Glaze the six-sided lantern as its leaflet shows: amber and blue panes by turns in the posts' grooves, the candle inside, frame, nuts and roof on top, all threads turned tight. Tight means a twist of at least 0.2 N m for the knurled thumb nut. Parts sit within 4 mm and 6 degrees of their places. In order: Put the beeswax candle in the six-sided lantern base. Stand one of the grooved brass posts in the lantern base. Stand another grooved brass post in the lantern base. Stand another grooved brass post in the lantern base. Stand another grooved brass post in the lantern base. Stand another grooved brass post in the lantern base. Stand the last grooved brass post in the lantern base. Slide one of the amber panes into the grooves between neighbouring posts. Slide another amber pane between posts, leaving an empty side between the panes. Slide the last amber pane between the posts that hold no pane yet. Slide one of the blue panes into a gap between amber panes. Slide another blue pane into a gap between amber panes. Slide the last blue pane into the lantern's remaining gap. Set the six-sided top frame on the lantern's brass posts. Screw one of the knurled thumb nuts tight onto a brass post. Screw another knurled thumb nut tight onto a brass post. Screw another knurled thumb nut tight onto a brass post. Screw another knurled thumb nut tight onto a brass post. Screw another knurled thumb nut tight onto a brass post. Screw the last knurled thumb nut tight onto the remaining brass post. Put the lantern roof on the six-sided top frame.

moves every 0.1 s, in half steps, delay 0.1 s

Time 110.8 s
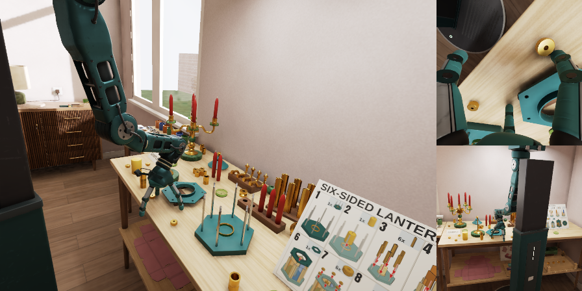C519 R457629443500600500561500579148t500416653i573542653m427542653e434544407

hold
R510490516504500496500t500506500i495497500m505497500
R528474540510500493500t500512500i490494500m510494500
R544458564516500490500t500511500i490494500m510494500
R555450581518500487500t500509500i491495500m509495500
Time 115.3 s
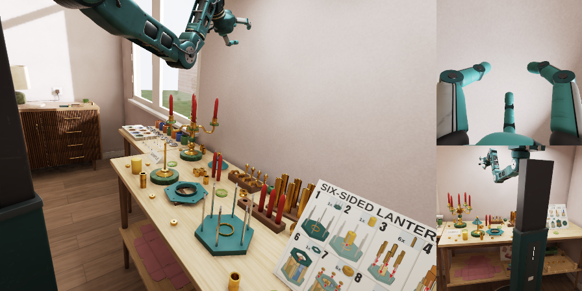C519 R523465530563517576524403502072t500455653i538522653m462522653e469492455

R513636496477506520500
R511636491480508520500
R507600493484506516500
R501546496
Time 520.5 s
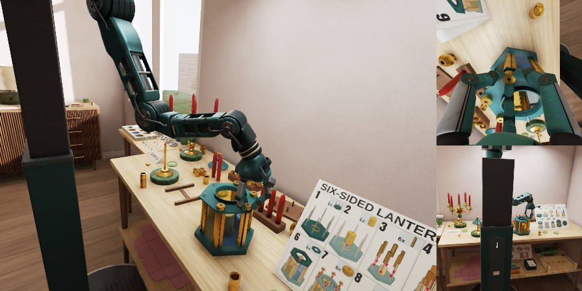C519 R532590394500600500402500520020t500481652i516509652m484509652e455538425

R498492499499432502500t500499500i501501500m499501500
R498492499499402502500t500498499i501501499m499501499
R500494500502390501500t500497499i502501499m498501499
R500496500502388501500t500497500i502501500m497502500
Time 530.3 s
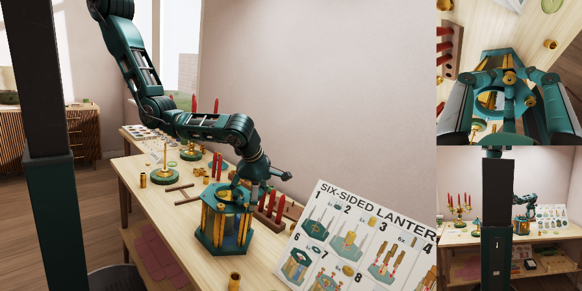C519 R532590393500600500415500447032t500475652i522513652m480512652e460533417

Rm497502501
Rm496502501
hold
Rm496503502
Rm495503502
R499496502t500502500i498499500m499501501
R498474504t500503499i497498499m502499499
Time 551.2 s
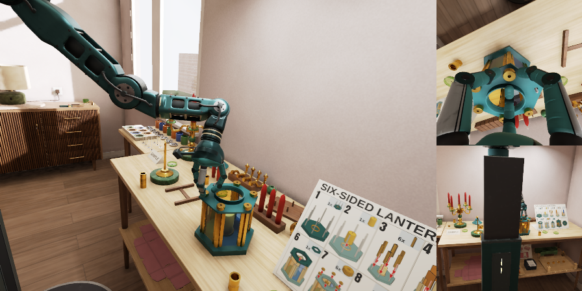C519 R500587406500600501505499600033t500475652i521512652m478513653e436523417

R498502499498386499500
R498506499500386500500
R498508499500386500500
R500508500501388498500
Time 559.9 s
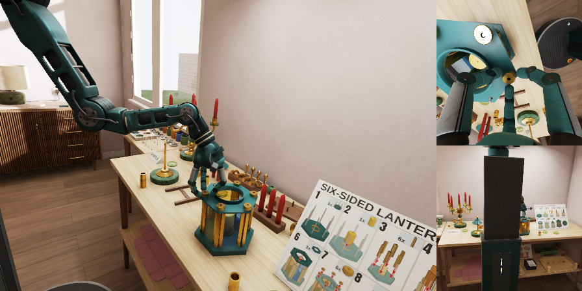C519 R500589406500600500403500525031t500476653i520512652m479512652e417537411

hold
R500500500
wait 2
R500502500
hold
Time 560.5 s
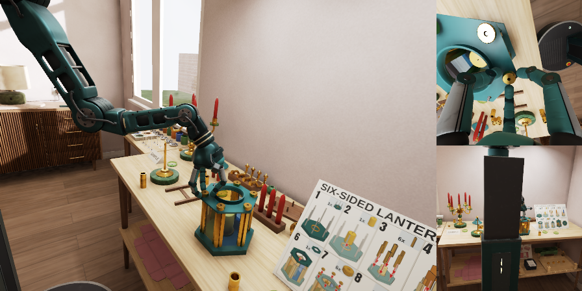C519 R500589406500600500403500525031t500476653i520512652m479512652e417537411

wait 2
Rt500505500i497498500m504498500
hold
R500500500500502500500t500506500i497498500m504498500
R500502500500510500500i496498500m504498500
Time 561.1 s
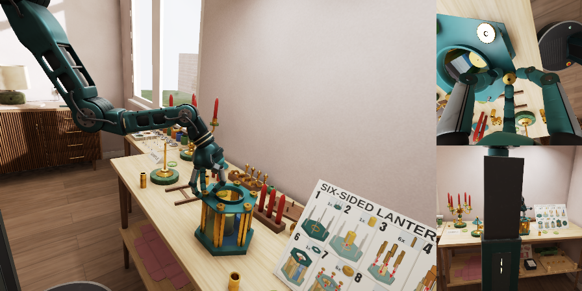C519 R500589406501600500403500525024t500480653i518510652m482511652e417537411

R499502502499546502500t500504498i496498498m505497498
R497500501501586503500t500507496i492495496m510494495
R500500500500608500500t500508495i492495495m510494494
R500500500500614500500t500509496i492495496
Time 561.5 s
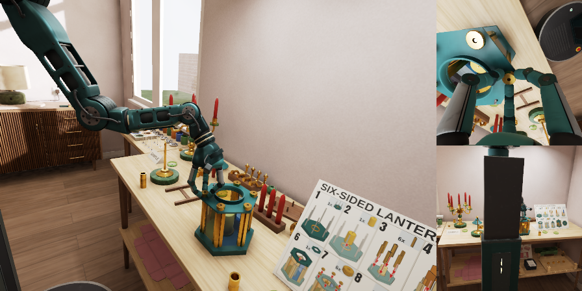C519 R500590406500600501422499563020t500482652i516509651m484510652e422534414

R499498502500614500500t500511495i488493494m513492493
R500498500500612500500t500514493i485491491m517490490
R502498501500614500500t500515493i484491491m518489490
R502498501502614501500m518489489
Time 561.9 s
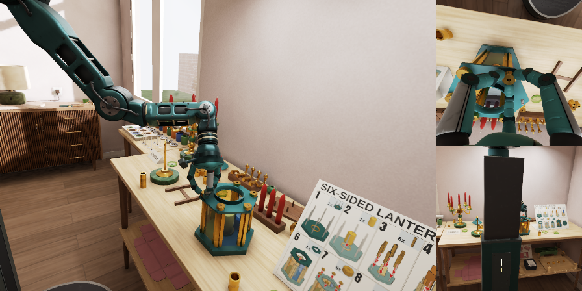C519 R500590406501600501495499600019t500483651i515509651m484509652e435524417

R500496500505614498500
R500496500509614496500
R500496500508614493500
R498494499507614490500
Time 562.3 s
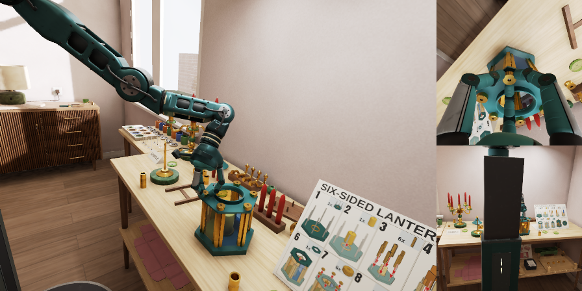C519 R500590406504600503571495570018t500483651i515509651m484509651e448509413

R500494500505614491500
R500494500504614493500
R502494501504614497500
R503496499506612501500
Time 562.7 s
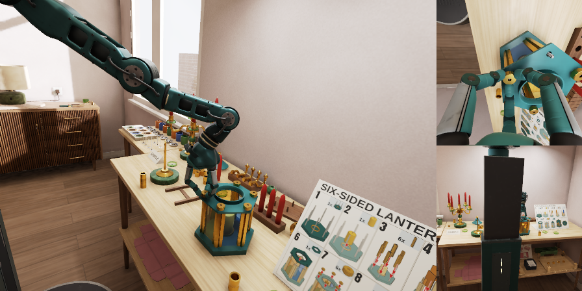C519 R500590406511599499599489494018t500484651i516509651m484509652e449508408

R503496499506614506500t500512494i483490490m517490490
R504496497507614508500
R504498497508616506500
R502498496510614503500
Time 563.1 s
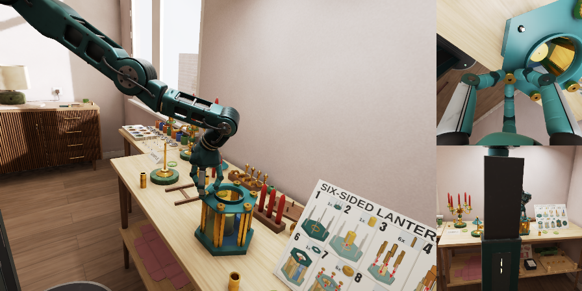C519 R500590406502600496563496422018t500483651i516509651m484509651e446511402

R502498496507614499500i484491491m516491491
R500498496504614497500
R499498497502616496500
R499498497499616497500
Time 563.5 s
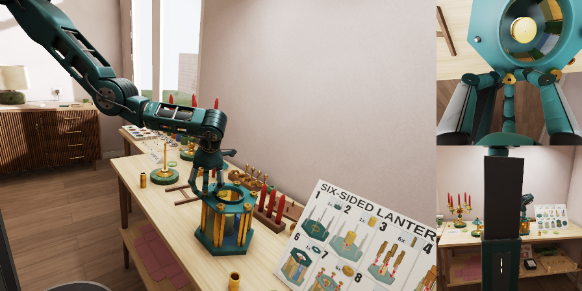C519 R500590406499600500484499401019t500483652i516509651m484509651e431527401

R499498497499616497500
R496498498499616497500
R496498498499616497500
R498498499497608496500
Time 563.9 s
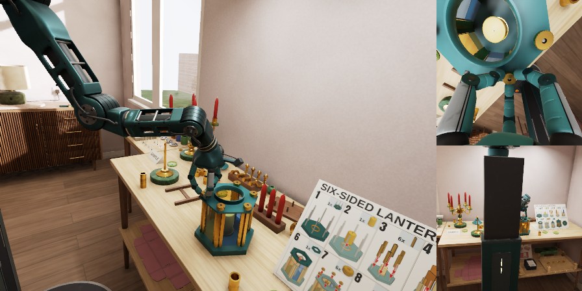C519 R500590406498600501415499447019t500483652i516509651m485509651e420535406

R498496499498568495500
hold
hold
R498496499498500499500
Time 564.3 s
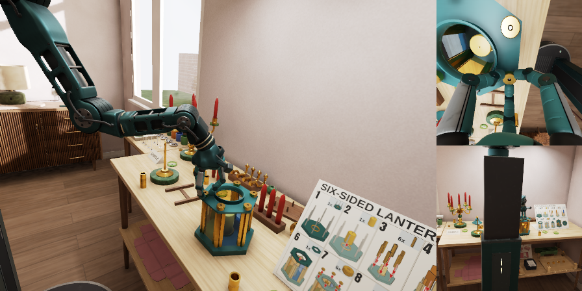C519 R500590406500600501401500484019t500483652i516509651m484509651e417537408

hold
hold
Rt500509495i488493493m512493493
R498496499498490499500t500503499i496497498m504498498
R498492499498452499500t500499500i501500500m499500500
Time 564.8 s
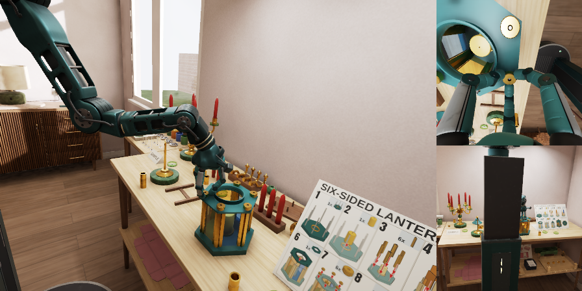C519 R500590406499600501401500484019t500483652i516509651m484509651e417537408

R498490499498414499500t500499500
R499488497501394498500t500499500i501501500m499501500
R499490497501388498500t500499499i502501500m498501500
R501494498501388498500t500498499i502501500
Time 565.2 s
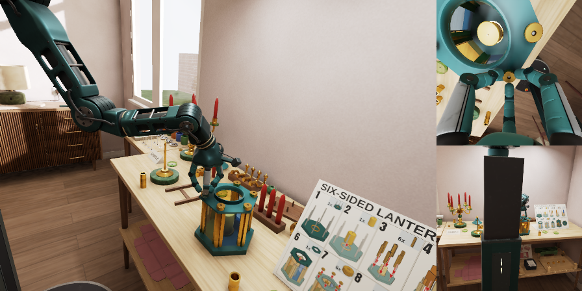C519 R500588406500600500429500429023t500480652i517510652m483510652e424533403

R503498499500388500500t500497500i502501500m498501500
R502500501499386502500i502501500m498501500
R502500501499388502500t500498501
R501498503496388500500i502501501m498501501
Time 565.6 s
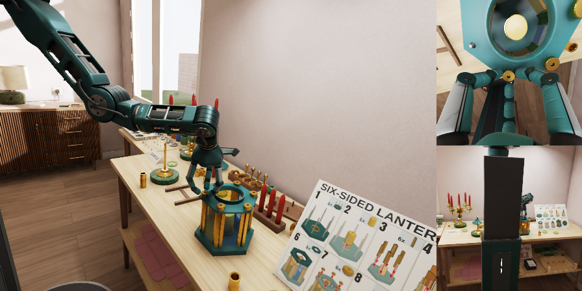C519 R500588406500600499505499400028t500477652i519511652m481511652e438521400

R499496502493388496500
R497496501491388495500t500499500
R499498502492388494500
R499498502495388493500
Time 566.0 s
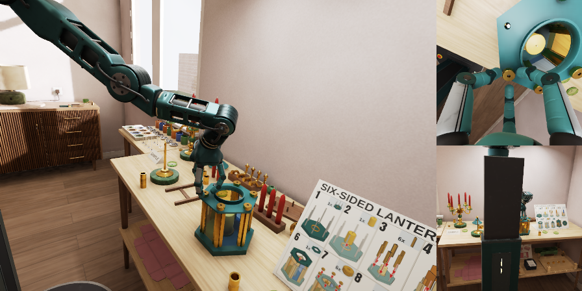C519 R500587406506600496576493436031t500476653i521512653m479512653e448509404

R497498501498388495500
R500498500498388499500
R500502500497390501500
R502506501497388505500
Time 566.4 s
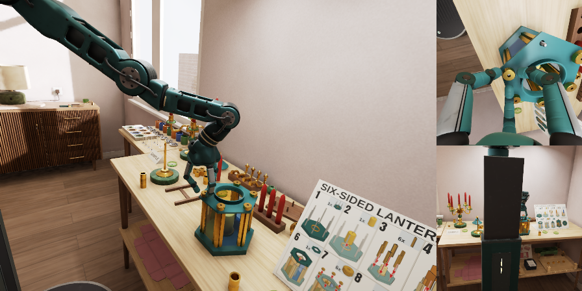C519 R500587406510599502599490513032t500476652i521512653m479512653e449508410

R502510501494388508500
R504508502492388507500
R501510503492396507500
R499506502494434503500
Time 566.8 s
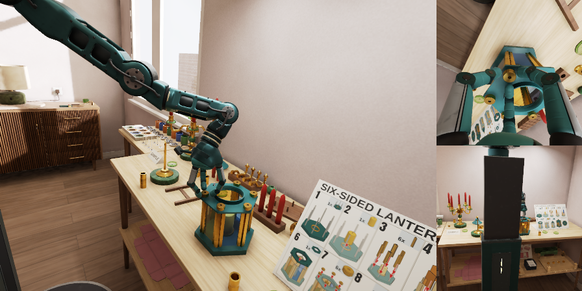C519 R500589406502600503558496581031t500476652i521512653m480512652e445513415

hold
R502502501498496499500m497501501
hold
Rm497502501
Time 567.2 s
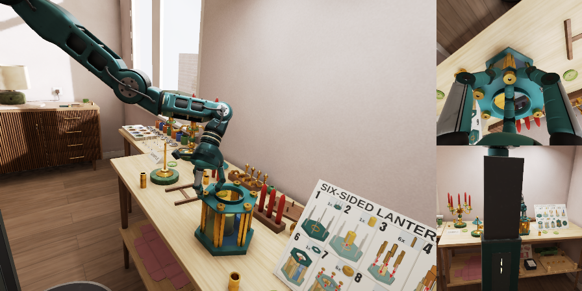C519 R500589406500600501541499591030t500476652i521512653m481511652e443515416

Rt500503500i497498500m500500501
R502502501t500505500i495497500m503498501
R502504501500502500500t500505500
R502502501502504501500t500501500i499499500m501500500
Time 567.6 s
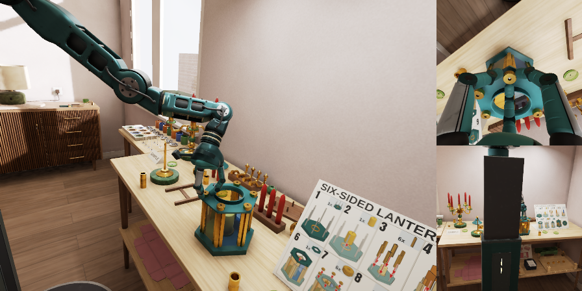C519 R500590406501600501541499591023t500480653i517510653m484510652e443515416

R500502500503510499500t500503498i495497497m504497497
R498502499505546496500t500508496i488493493m510494494
R498500499508584493500t500509496i488493493m511494494
R498498499509604491500t500509496i488493494m512493494
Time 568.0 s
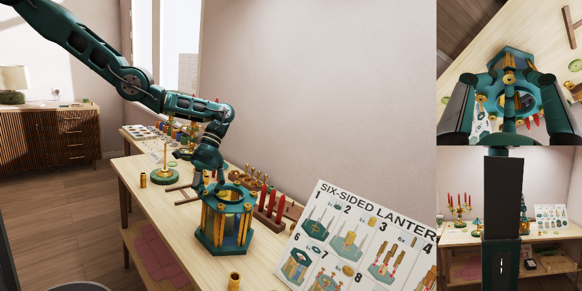C519 R500590406505600504568494573020t500481651i515509651m485509651e447511414

R498496499508610493500t500510496i488493494m513492493
R500496500506612494500t500511495i486492493m515491492
R499496502502612496500t500513494i484491491m517490490
R501496503500612500500i483490490
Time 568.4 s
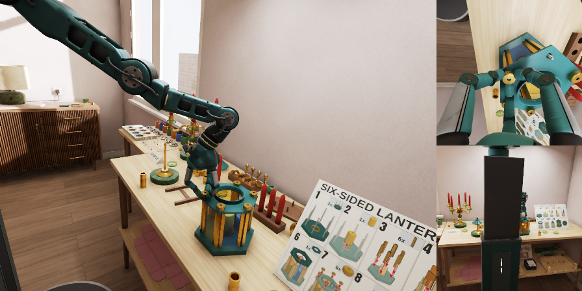C519 R500590406512599500599488500019t500482651i515509652m485509651e448508409

R502498501503612504500m518489489
R503498499505612507500
R503498499509614509500
R501500498511612508500
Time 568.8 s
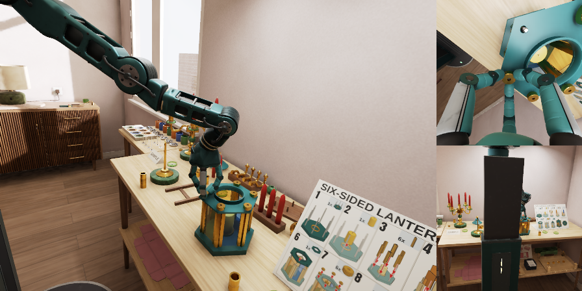C519 R500590406504600495567494426018t500482651i515508651m485509651e448508403

R501500498512612504500
R501500498507612499500
R500500500503612499500
R500500500503612499500
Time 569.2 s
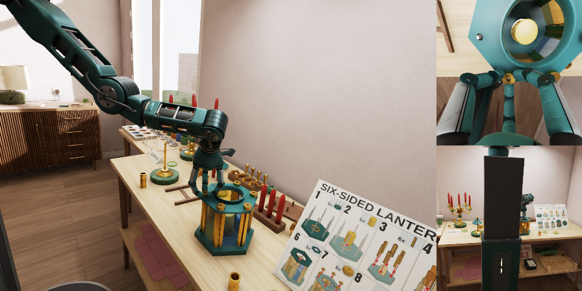C519 R500590406500600499491499400018t500481651i514508651m485509651e434524401

R500500500501612498500
R500498500500612500500
R499498502500612500500
R499500502501614498500
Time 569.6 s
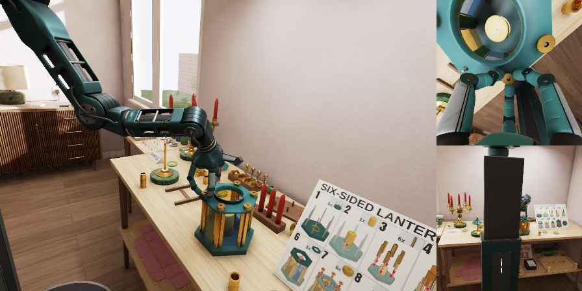C519 R500590406499600500421499438018t500481651i515508651m485508651e421534404

R502500501499606497500t500514493i484491490m516489489
R504500502499568497500i484492491m516489490
Ri486492492m517489490
R504498502500506500500i486493492m517488490
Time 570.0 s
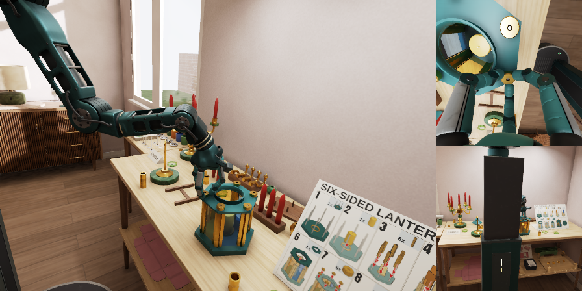C519 R500590406501600500401501484018t500481652i514508651m485509651e416537408

Ri486493492m517488490
Ri486493492m517488489
Rt500511495i489494495m513491493
R504500502500500500500t500504498i496498498m505497498
R504500502500492500500t500499500i501500500m499500500
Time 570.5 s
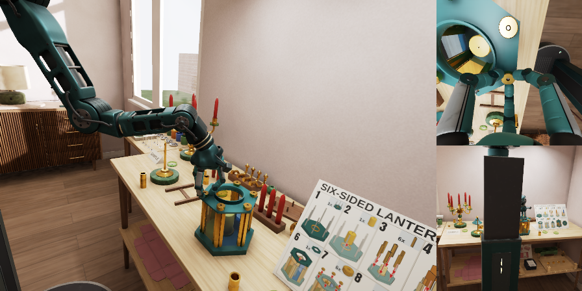C519 R500590406501600500401501484019t500481652i514508651m484509652e416537408

R502496501499458502500t500498500
R501494503499420502500t500498500i501501499m499500499
R500492500501400503500t500497500i501501499m499501499
R500494500502396501500t500498500
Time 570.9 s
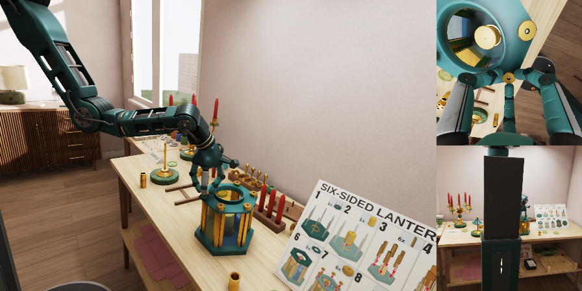C519 R500589406500600500420500440024t500478652i516509651m482510651e421535405

R500500500502396501500t500499500i501501500
R500508500500396500500t500499500i503502501m498501501
R502510501500396500500i503502501m498501501
R502508501502402501500i503502501m498501501
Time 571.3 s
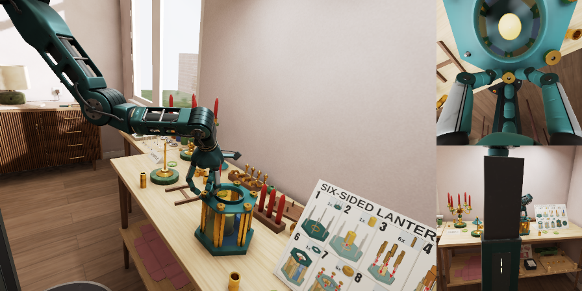C519 R500590406501600499485499401028t500477652i519511651m481511652e432526401

R499502502502438501500t500499501i502501501
hold
Ri501501501
hold
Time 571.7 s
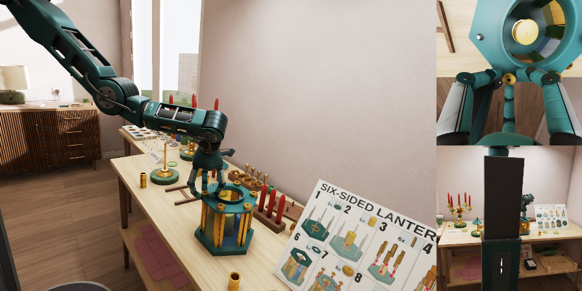C519 R500590406500600500512500401031t500476653i520512652m480512652e438521400

Rt500503500i498499501m501499501
R503500499t500509500i493496500m506496501
R503500499500502500500t500512500i489494500m510494500
Rt500504499i494497498m505497498
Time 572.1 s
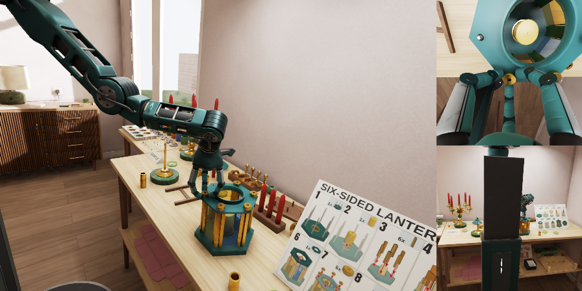C519 R500590406500600500511500401021t500481654i516509653m483510654e438520400

R498500499500510500500t500511493i486492491m514492491
R498502499500542500500t500520487i476486482m525486482
R500500500500576500500t500525485i471483477m529483478
R498498499500594500500t500524486i472484479
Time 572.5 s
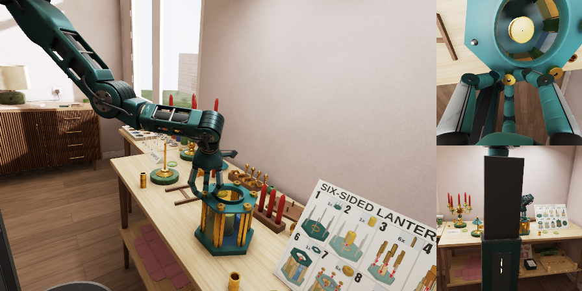C519 R500590406500600500483500402018t500483652i514508651m484509652e432526401

R497498501500600500500i473484480
R496498498500602500500t500522487
R496498498500596500500t500521488
R501498498499562497500
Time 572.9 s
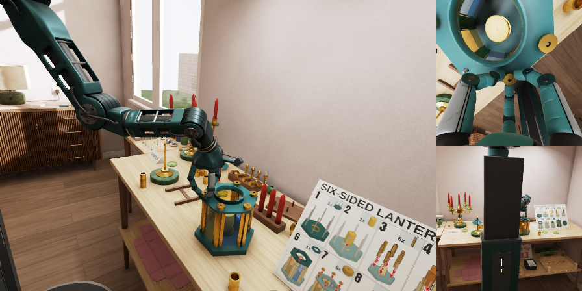C519 R500590406499600500423500437017t500483652i514508651m485509652e421534404

R501498503499526497500
hold
R501498503500502500500
hold
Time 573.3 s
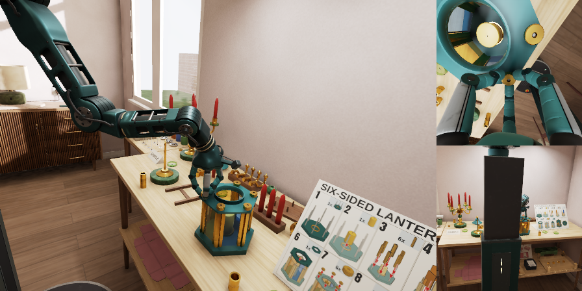C519 R500590406500600500416500445018t500483651i514508651m484509652e420535405

Rt500518490i479488486m523486485
R499498502500500500500t500506497i492496496m508495496
R499498502500492500500t500499500i501500500m500500501
R499494502500460500500t500499500m499500500
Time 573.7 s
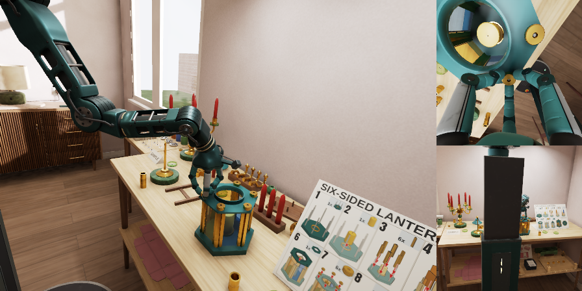C519 R500590406500600500418500443020t500482652i515509652m483510652e420535405

R498492499500426500500t500498500i501500500m499501500
R500494500500406500500t500498500i501500499m498501499
R501500498500400500500t500496500i504502500m496502500
R500504500500398500500t500495500i505503500
